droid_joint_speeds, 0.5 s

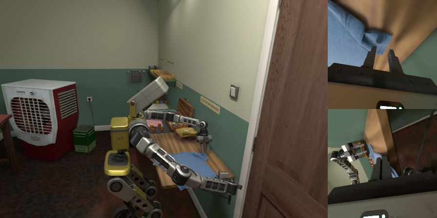R joints 57 45 -69 46 -32 77 -15, 543 -258 771, 15 92 -36, -6 -35 -93, 3. L joints 78 15 -80 58 -87 74 -50, 565 21 794, 1 -38 -92, 100 1 0, 31. Torso joints 302. Base. Camera -29 -1246 1570, 19 93 -31, 98 -19 3

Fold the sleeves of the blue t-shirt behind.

[0.00, 0.00, 0.00, 0.00, 0.00, 0.00, 0.00, 1.00, -0.03, -0.03, -0.01, -0.07, 0.00, 0.00, -0.09, 0.72, 0.000, 0.000, 0.000, 0.000]
